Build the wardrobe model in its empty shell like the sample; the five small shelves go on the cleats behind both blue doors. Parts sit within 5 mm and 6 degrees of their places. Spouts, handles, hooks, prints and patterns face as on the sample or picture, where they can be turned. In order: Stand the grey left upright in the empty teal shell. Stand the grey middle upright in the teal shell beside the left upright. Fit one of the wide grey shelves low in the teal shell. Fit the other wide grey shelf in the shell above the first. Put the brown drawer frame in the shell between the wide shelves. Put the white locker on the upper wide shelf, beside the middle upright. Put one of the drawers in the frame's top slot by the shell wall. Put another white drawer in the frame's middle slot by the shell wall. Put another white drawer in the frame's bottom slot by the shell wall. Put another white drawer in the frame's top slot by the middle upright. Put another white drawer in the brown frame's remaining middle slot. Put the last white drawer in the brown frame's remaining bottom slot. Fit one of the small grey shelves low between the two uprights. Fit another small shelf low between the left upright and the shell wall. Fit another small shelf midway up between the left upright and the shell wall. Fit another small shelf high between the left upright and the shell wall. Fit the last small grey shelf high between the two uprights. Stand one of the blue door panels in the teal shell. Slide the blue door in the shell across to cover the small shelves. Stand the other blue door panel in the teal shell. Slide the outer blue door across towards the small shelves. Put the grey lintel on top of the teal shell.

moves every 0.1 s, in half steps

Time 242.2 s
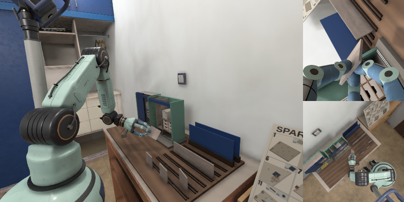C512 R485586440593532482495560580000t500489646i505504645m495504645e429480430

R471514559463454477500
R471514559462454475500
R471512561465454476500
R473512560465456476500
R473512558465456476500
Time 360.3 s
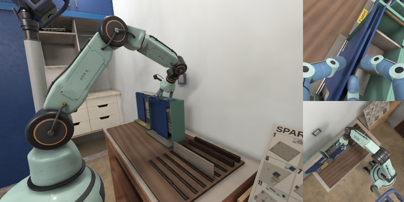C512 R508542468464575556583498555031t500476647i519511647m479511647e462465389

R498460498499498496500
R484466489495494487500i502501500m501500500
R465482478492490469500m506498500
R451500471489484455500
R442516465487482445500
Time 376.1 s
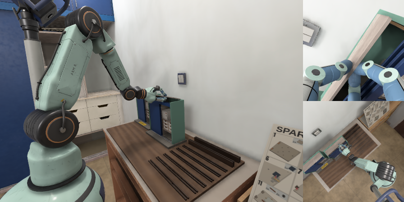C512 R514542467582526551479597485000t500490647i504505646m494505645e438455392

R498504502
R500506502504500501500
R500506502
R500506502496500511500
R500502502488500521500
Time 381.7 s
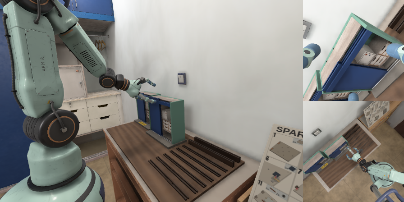C512 R492533442575546548461589476103t500440646i552530646m449530647e416445358

done
